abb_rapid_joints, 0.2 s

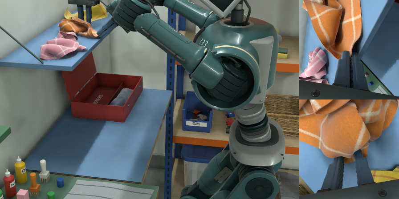R joints 114 20 -95 42 -77 109 -56, 588 -221 394, 0 -1 -100, 98 -19 0, 19. L joints 121 -5 -93 87 -108 97 11, 485 -86 397, 75 16 -64, -62 -13 -77, 2. Torso joints 385. Base. Camera 58 1268 799, 17 -89 -42, -98 -19 0
T_ROB_R: MoveAbsJ [114.0,19.8,-94.8,42.3,-77.2,109.3,-55.6], vmax, fine, tool0;
T_ROB_R: g_MoveTo 19.2;
T_ROB_L: MoveAbsJ [121.4,-5.4,-93.2,86.6,-107.7,96.9,10.6], vmax, fine, tool0;
T_ROB_L: g_MoveTo 1.9;
Set_torso [384.9];
Set_base [0.0,0.0,0.0];

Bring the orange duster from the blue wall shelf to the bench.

T_ROB_R: MoveAbsJ [113.6,19.5,-95.1,41.8,-77.3,109.3,-56.0], vmax, fine, tool0;
T_ROB_R: g_MoveTo 19.4;
T_ROB_L: MoveAbsJ [121.4,-5.5,-93.3,86.3,-107.7,96.8,10.4], vmax, fine, tool0;
T_ROB_L: g_MoveTo 0.0;
Set_base [-0.1,0.0,0.0];
